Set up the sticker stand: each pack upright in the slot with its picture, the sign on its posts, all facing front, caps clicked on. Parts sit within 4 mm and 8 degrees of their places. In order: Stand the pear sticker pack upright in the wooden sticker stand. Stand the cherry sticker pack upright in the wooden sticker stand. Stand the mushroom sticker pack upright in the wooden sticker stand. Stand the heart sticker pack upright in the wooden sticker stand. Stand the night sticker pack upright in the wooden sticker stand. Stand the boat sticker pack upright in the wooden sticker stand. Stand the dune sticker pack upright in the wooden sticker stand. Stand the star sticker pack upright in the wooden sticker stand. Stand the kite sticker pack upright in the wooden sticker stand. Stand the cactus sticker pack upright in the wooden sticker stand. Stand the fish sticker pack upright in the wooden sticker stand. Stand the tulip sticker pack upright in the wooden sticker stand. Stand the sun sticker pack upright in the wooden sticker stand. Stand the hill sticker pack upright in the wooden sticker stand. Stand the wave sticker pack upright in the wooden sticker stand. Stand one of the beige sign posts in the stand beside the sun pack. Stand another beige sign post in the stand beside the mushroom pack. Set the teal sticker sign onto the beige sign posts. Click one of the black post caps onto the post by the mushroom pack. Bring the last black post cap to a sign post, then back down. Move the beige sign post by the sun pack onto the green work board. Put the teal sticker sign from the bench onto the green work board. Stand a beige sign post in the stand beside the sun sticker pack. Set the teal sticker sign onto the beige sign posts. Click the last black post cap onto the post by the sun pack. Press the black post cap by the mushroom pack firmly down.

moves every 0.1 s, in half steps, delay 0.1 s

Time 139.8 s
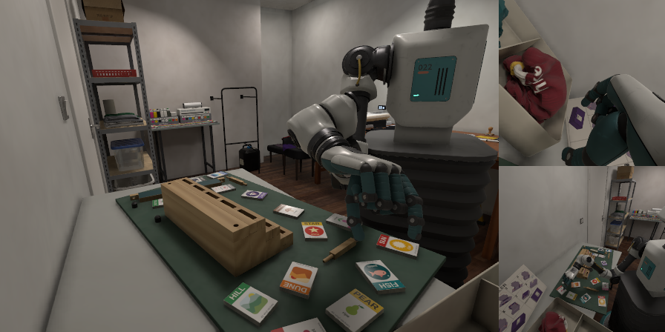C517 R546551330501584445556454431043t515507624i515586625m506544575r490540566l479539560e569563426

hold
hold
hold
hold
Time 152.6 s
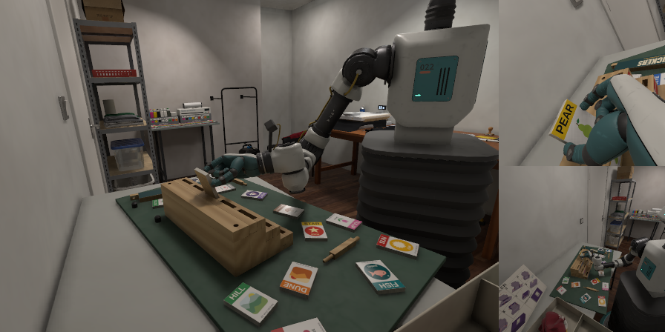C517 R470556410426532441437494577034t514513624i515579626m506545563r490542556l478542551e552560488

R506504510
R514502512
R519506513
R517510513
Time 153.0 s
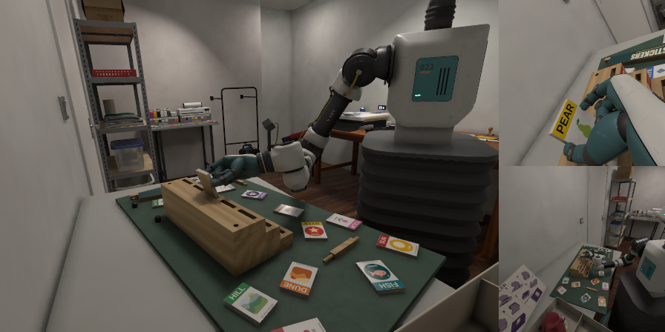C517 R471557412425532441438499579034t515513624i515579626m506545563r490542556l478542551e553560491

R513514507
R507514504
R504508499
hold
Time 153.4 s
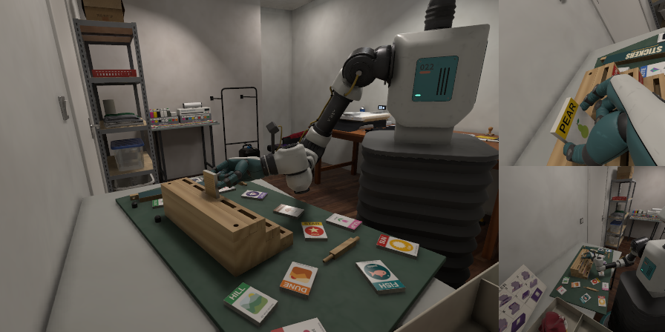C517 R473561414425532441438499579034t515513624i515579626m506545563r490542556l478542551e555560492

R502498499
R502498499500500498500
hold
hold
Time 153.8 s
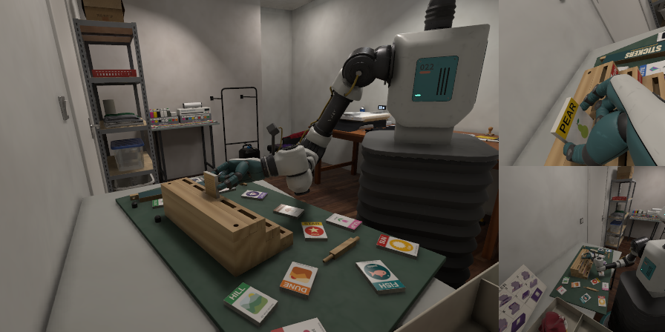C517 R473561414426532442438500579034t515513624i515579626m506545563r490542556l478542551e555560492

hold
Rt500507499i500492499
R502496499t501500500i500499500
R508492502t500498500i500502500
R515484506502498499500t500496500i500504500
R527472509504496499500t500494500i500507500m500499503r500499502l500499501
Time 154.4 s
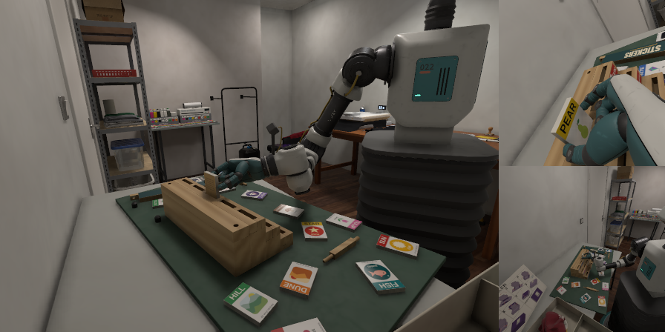C517 R474560414426533441438500578038t515511624i515581626m506545563r490542556l478542551e555560493

R536462505508492500500t500496500m500499507r501497503l500500503
R542454488516482502500i500503500m500498507r500499506l500499504
R545452468526472503500m500500506r500499504
R544458443536460505500m500500505r500500503l501497504
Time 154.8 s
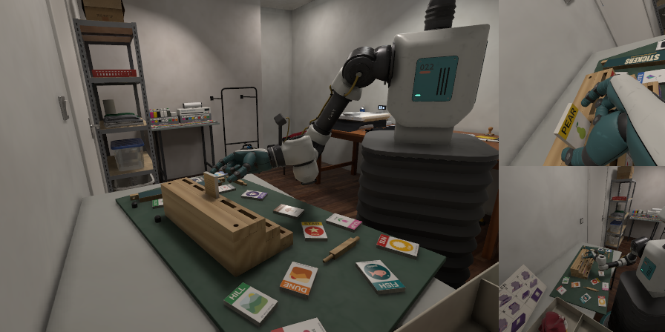C517 R482552413432538437430492571044t515506624i515587626m506543570r490540561l478541555e556558497

R540470424542450505500t500501500r500500502l501498503
R533490411545444501500r500500502l501499503
R527510404546442499500r500500502
R522526398542440498500m500500501r500500502l500500502
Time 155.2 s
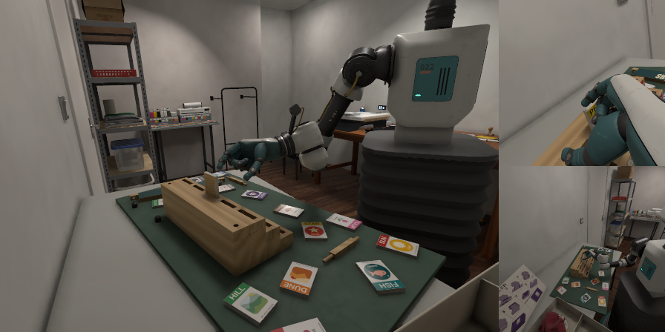C517 R489550400452554431413476543043t515507624i515587626m506543574r490540564l479539558e558562490

R519534393538438497500r500500502
R520536391535438499500
R522532392534438503500
R523526396535438507500
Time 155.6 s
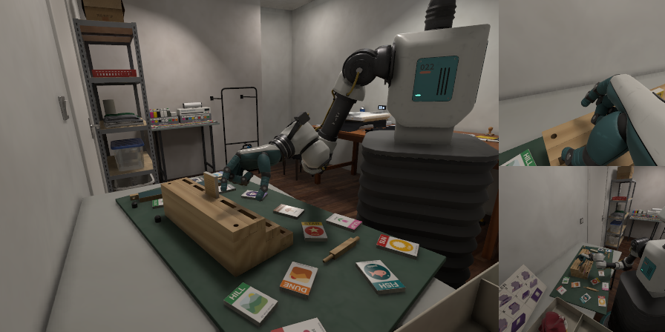C517 R493557380479572433404471499043t515507624i515587626m506543574r490540566l478539560e558567475

R523520403534438511500
R523518411535438515500
R522520415537438518500
R521522419537438518500
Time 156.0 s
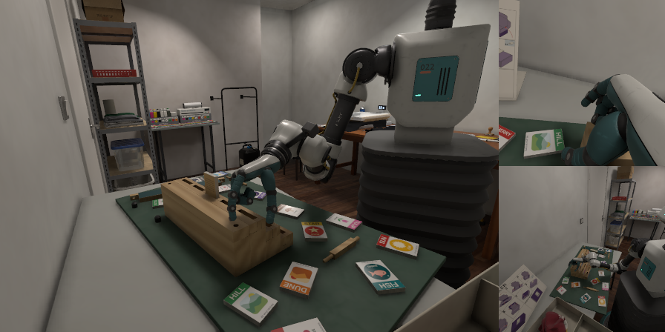C517 R498562362497585447417469454043t515507624i515587626m506543574r490540566l478539560e556567457

R520524421537436516500
R520526421533434515500
R520528421531432514500
R520530421528430513500
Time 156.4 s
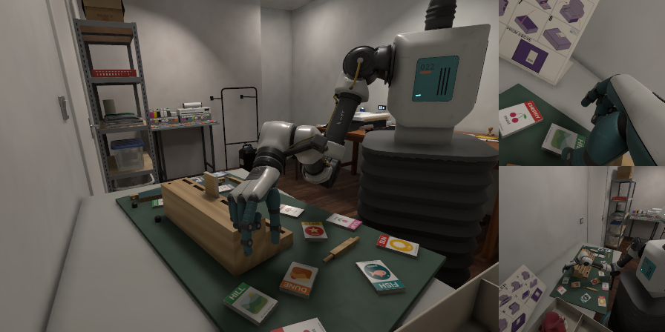C517 R502567347506595469448477418043t515507624i515587626m506543574r490540566l478539560e552562438

R520530421525430515500
R521528427521430516500
R524528432521432516500
R523524444517438515500
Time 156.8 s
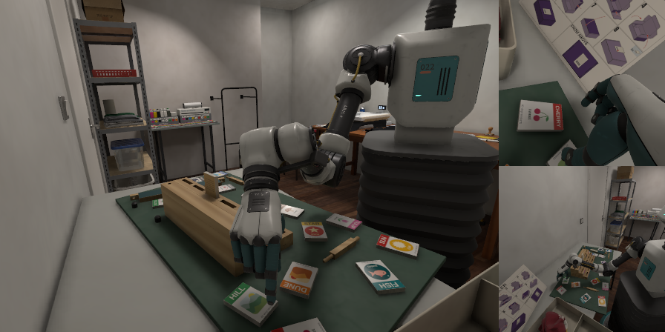C517 R506574333507599489493489401043t515507624i515587626m506543574r490540566l478539560e549552419

R522524456513448514500
R517526475508464510500
R512528486504478507500
R507522496
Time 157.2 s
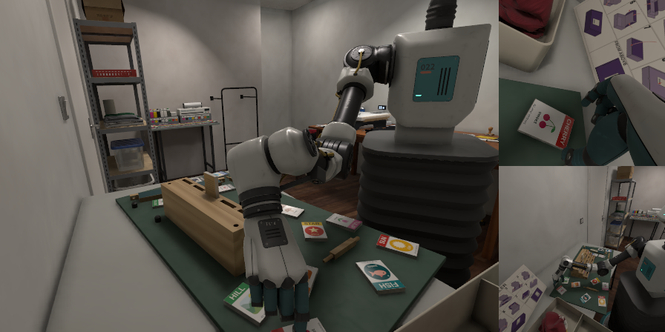C517 R509580325501600498524498403043t515507624i515587626m506543574r490540566l478539560e549545409

R504514499
R502506500
hold
hold
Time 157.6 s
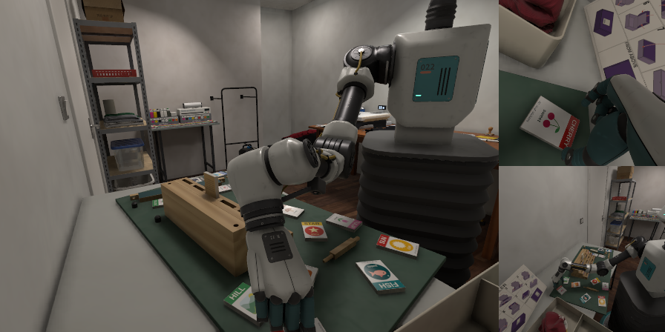C517 R509583325500600499526499404043t515507624i515587626m506543574r490540566l478539560e550545409

R502496500500500500500
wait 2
R503504503
R501514502
R501524504
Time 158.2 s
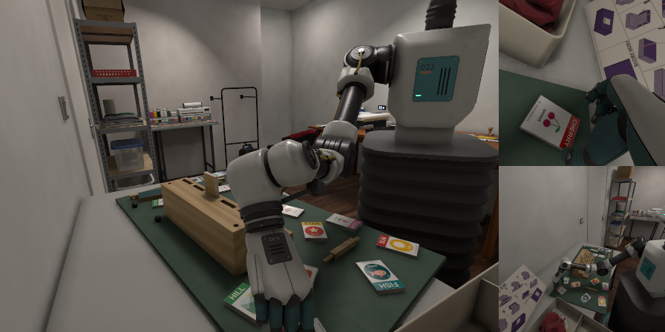C517 R509585325500600499526499404043t515507624i515587626m506543574r490540566l478539560e550545409

R500528502
R501528502
R502524500
R504514501
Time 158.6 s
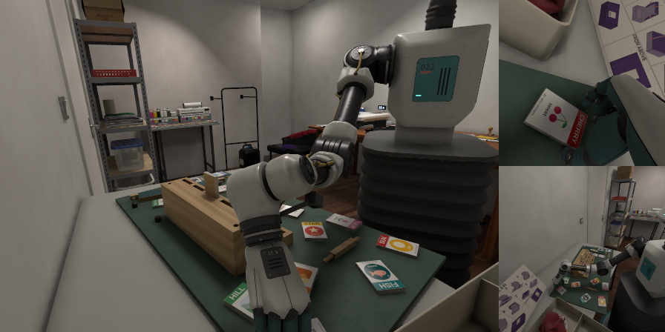C517 R509590325500600499526499404043t515507624i515587626m506543574r490540566l478539560e550545410

R504506501
R502500500
hold
hold
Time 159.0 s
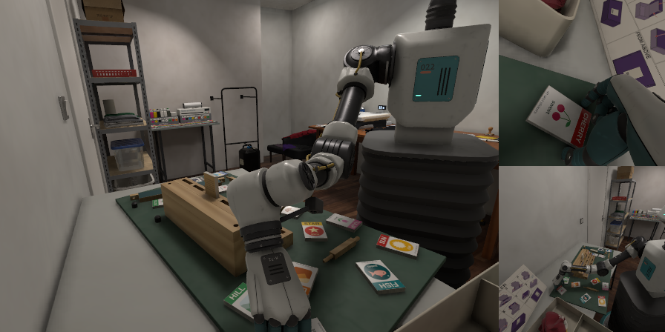C517 R509592325500600499526499404043t515507624i515587626m506543574r490540566l478539560e550545410

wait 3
R503498503
hold
hold
R503498503
hold
hold
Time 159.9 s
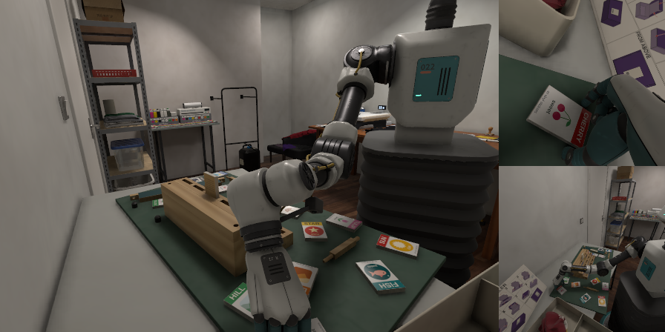C517 R509592325500600499526499404042t515508624i515587626m506543574r490540566l478539560e550545410

R502498500500500498500t500505500i500490500
hold
R502498500499500498500i500496500
R501498502499500498500t500504500i500495500
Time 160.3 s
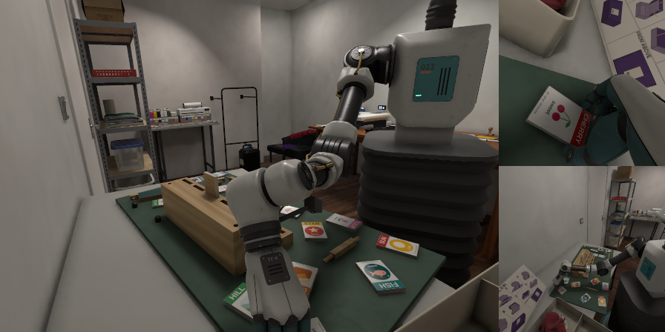C517 R509592325502600499526498404036t515511624i515580626m506543574r490540566l478539560e549545410

R501498502501500496500t500499500i500499499
Rt501504500i501494499m500500499l501500499
Rt501510500i501488499m500500497r500500497l501500497
Rt501514499i502485498
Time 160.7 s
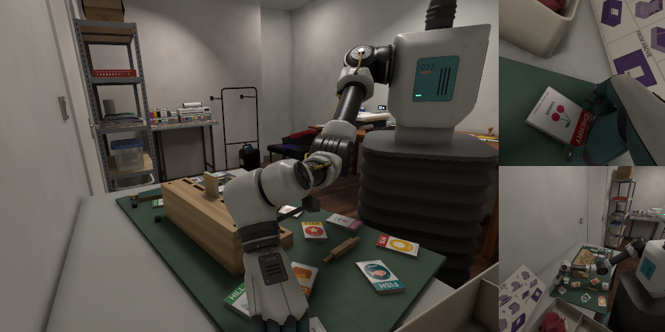C517 R509592325503600500526499404034t515511624i515578625m506543572r490540564l479539558e549544409

Rt501515499m500500497r500500497l501500497
Rt501517498i501485498m500500497r500500497l501501497
Rt501516498m500500497
R502496500m500500497r500500497l500500498
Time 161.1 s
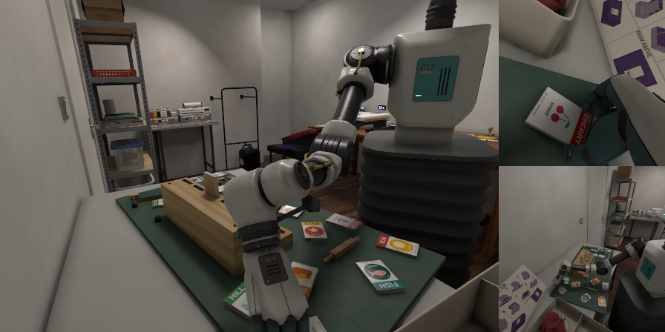C517 R509592326503600500526499404034t515512624i514578625m506543569r490540561l479540555e549544409

R502490500i502485498m500500497r500501497l500500498
R500476502498498501500
R495456505495496503500m500500497r500501498l500501498
R482436512490490508500
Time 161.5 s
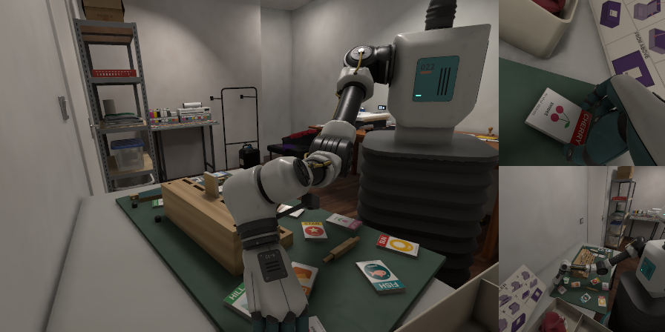C517 R508588326502600499528498404034t515512624i515578625m506543566r490541558l479540553e548544410

R468418521484482514500
R451404531475474525500m500501498r500501499l500501499
R436390539467468531500
R430382546464466536500
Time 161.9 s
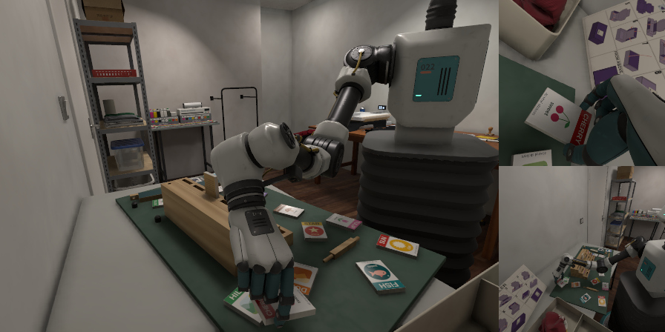C517 R499571330489598483543489410034t515512624i515578626m506544563r490542557l478541551e541545417

R429380550463466540500m500501499r499501499l500501499
R431378552462466542500
R433380553464466542500
R440388549467470541500
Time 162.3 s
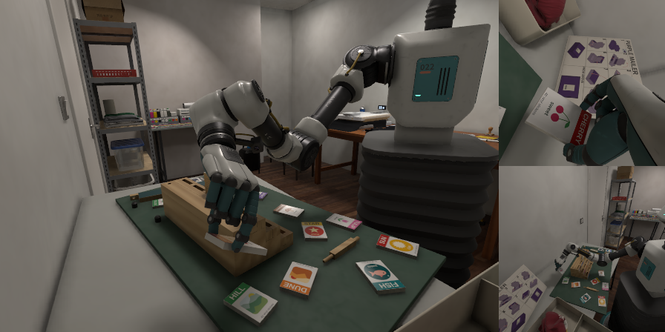C517 R484548339471585455566483427034t515512624i515578626m506545562r490542556l478542551e527542431

R445400544470474538500
R460422533476480529500
R473444524484488521500
R489468512491494512500
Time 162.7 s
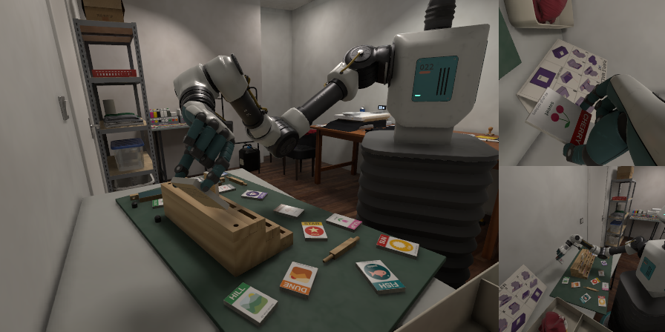C517 R475532345463569438578487439034t515512624i515578626m506545562r490542556l478542551e518535442

R497486505
hold
hold
R504496501
hold
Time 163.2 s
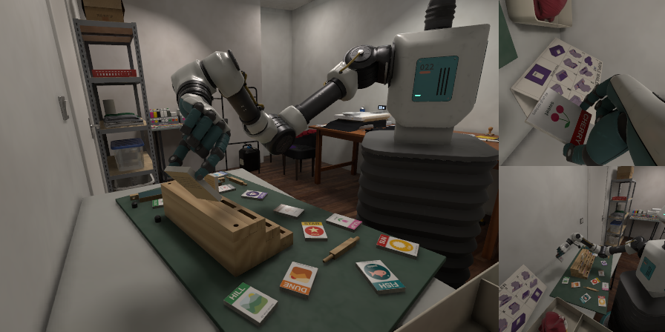C517 R474530346462567436579488440034t515512624i515578626m506545562r490542556l478542551e517534443

hold
hold
R506496501
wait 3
B500500499
B497499491
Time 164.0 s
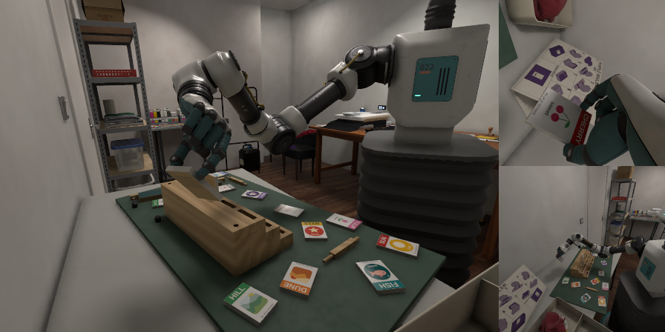C517 R474530346462567436579488440034t515512624i515578626m506545562r490542556l478542551e517535443

B491497477
B484495460
B478493445
B474492435
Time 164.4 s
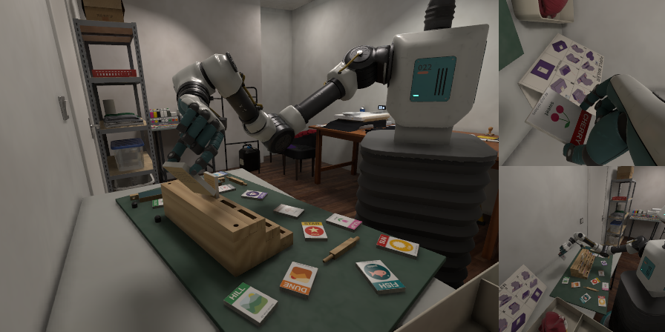C517 R467531362457567440574488434034t515512624i515578626m506545562r490542556l478542551e519534461

R505494503 B471492429
B470492426
B472492430
B475493437
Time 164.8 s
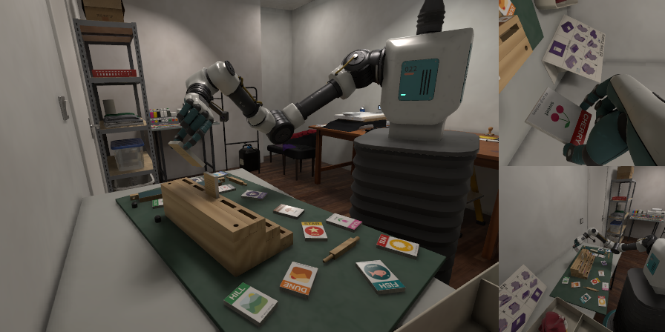C517 R458530408446567449559488421034t515512624i515578626m506545562r490542556l478542551e527535493

B480494449
B486496463
B493497480
hold
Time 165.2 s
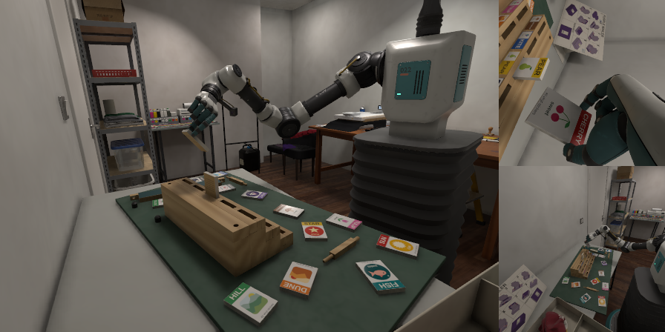C517 R457530439439567457548488413034t515512624i515578626m506545562r490542556l478542551e535535511

Rt502516498r500501500
hold
hold
hold
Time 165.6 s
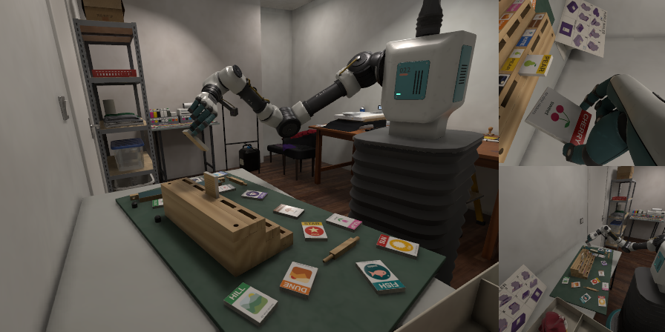C517 R455531439439567457548488413034t516512624i515578626m506545562r490543556l478542551e535535511

hold
hold
hold
hold
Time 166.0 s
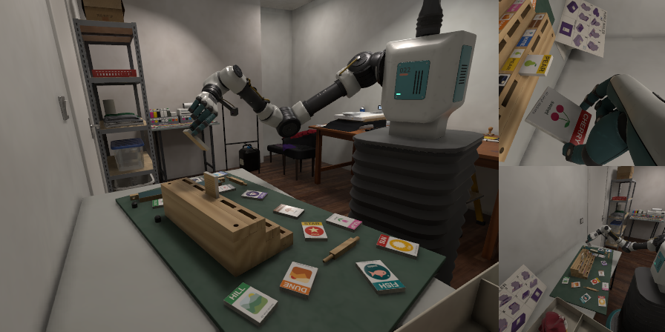C517 R456530440439567457548488413034t516512624i515578626m506545562r490543556l478542551e535535511

hold
hold
R503504503501498504500
R503516505499494510500
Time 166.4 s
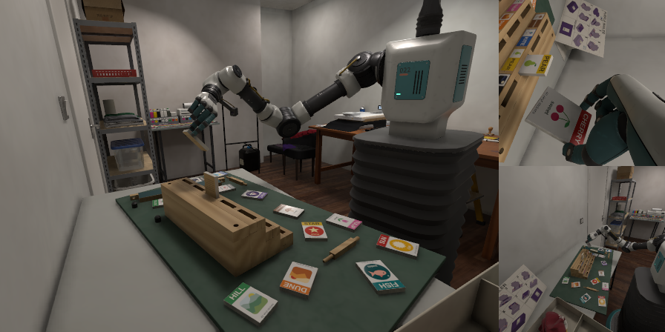C517 R456531439439566457548488413034t516512624i515578626m506545562r490543556l478542551e535535511

R504534509499490518500
R502550515499484527500
R503568519499480535500
R502580523498478541500
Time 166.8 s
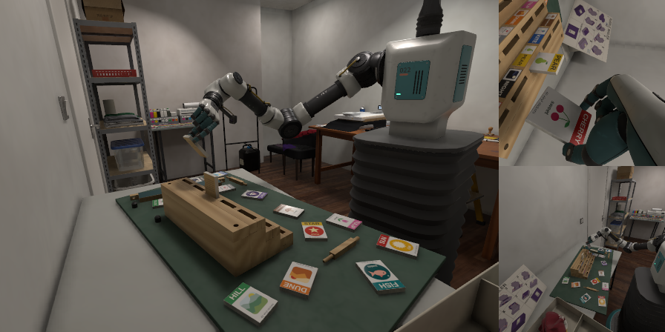C517 R455538441434558452556495417034t516512624i515578626m506545562r490543556l478542551e539538518

R505578522499482537500
R504568517498486531500
R505556512498490522500t500515498
R505544505498494514500
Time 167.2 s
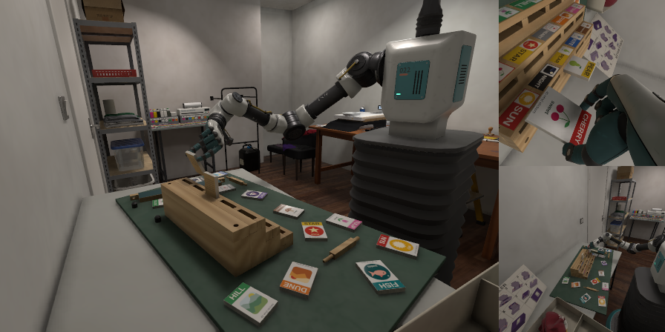C517 R455552445429542444565508424034t516512624i515578626m506545562r490543556l478542551e544541524

R503530503
R502516499
R502504499502500500500
hold
